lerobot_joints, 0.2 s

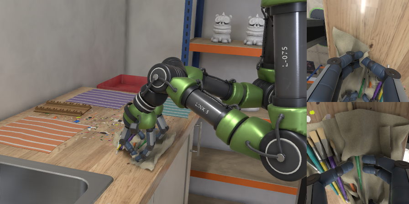R joints -34 -11 119 -22 -75 -146, 405 -52 913, 0 1 -100, -100 2 0, 16, tips 0 -17 130, 12 16 130, -12 16 131. L joints -26 -18 128 -15 -74 -149, 376 95 925, -2 -8 -100, 100 6 -3, 0, tips 0 14 143, 12 3 144, -12 4 145. Torso joints 697. Base. Camera 86 950 1330, 28 -92 -27, -95 -30 5
{"right_j1.pos": -33.8, "right_j2.pos": -10.7, "right_j3.pos": 119.3, "right_j4.pos": -22.2, "right_j5.pos": -74.9, "right_j6.pos": -145.7, "right_grip.pos": 12, "right_thumb_x.pos": 0.0, "right_thumb_y.pos": -17.1, "right_thumb_z.pos": 129.5, "right_index_x.pos": 11.5, "right_index_y.pos": 15.7, "right_index_z.pos": 130.2, "right_middle_x.pos": -11.5, "right_middle_y.pos": 15.7, "right_middle_z.pos": 130.7, "left_j1.pos": -26.0, "left_j2.pos": -18.0, "left_j3.pos": 127.6, "left_j4.pos": -15.3, "left_j5.pos": -73.9, "left_j6.pos": -149.5, "left_grip.pos": 0, "left_thumb_x.pos": 0.0, "left_thumb_y.pos": 13.8, "left_thumb_z.pos": 143.0, "left_index_x.pos": 11.5, "left_index_y.pos": 2.9, "left_index_z.pos": 144.0, "left_middle_x.pos": -11.5, "left_middle_y.pos": 3.6, "left_middle_z.pos": 144.6, "t1.pos": 696.8, "forward.pos": 0.0, "left.pos": 0.0, "turn_left.pos": 0.0}

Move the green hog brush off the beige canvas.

{"right_j1.pos": -33.8, "right_j2.pos": -10.7, "right_j3.pos": 119.2, "right_j4.pos": -22.2, "right_j5.pos": -75.0, "right_j6.pos": -145.7, "right_grip.pos": 13, "right_thumb_x.pos": 0.0, "right_thumb_y.pos": -18.0, "right_thumb_z.pos": 129.9, "right_index_x.pos": 11.5, "right_index_y.pos": 15.9, "right_index_z.pos": 130.1, "right_middle_x.pos": -11.5, "right_middle_y.pos": 15.1, "right_middle_z.pos": 130.3, "left_j1.pos": -25.9, "left_j2.pos": -18.0, "left_j3.pos": 127.5, "left_j4.pos": -15.2, "left_j5.pos": -73.8, "left_j6.pos": -149.5, "left_grip.pos": 0, "left_thumb_x.pos": 0.0, "left_thumb_y.pos": -3.0, "left_thumb_z.pos": 134.8, "left_index_x.pos": 11.5, "left_index_y.pos": 14.8, "left_index_z.pos": 137.7, "left_middle_x.pos": -11.5, "left_middle_y.pos": 16.9, "left_middle_z.pos": 137.0, "t1.pos": 696.7, "forward.pos": 0.0, "left.pos": 0.0, "turn_left.pos": 0.0}
